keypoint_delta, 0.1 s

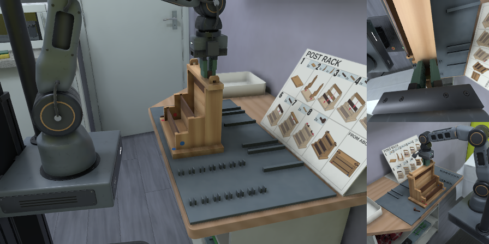R 66 221 820, 0 100 0, 98 0 22, 13. Base. Camera 457, -1 42 91, 100 2 0

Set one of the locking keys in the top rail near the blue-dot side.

R500500494514501503488501498 B500500500
